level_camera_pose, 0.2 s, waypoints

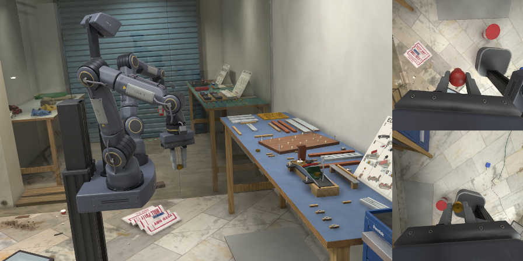R -86 427 1246, 1 100 0, -92 1 -39, 25. L -240 410 2228, 1 100 0, 4 0 -100, 36. Base. Camera 1499, -1 24 97, 100 6 0
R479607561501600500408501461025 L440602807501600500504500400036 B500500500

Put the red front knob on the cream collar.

R479607562501600500408501461000 L440602807500600500504500400026 B500454530
